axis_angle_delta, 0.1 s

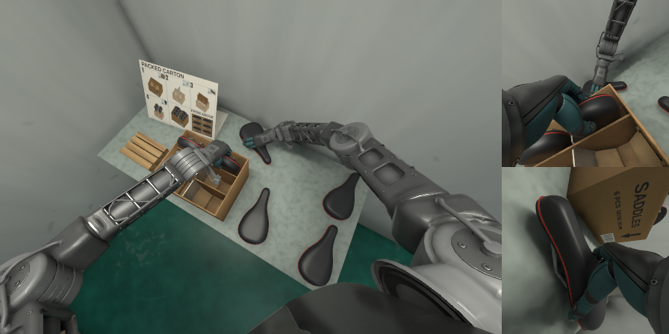R 629 -306 35, 62 -3 -78, 4 100 0, 96, tips 15 -13 123, 21 106 123, 4 112 123, -13 110 120. L 517 -86 241, 5 -4 -100, -54 84 -6, 30, tips 16 -21 124, 24 -66 126, 6 -66 126, -10 -43 56. Base. Head -30 68. Camera 209 -29 896, 32 -19 -93, -50 -86 0

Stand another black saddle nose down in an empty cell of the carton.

right position: 0.0 0.1 -0.1; rotation: 0.88 0.07 0.47 0.1; gripper: 9.1; thumb: 0.2 4.4 0.3; index: -0.1 -2.1 0.4; middle: 0.0 -1.5 0.3; ring: 0.1 -0.9 0.2
left position: 0.1 0.0 0.2; rotation: 0.28 -0.81 0.52 0.1; gripper: 1.5; thumb: 0.3 -2.1 -0.5; index: -0.2 1.3 -0.4; middle: 0.0 0.8 -0.3; ring: 0.0 0.0 0.0
base: 0.0 0.0 0.0
head: -0.2 0.0
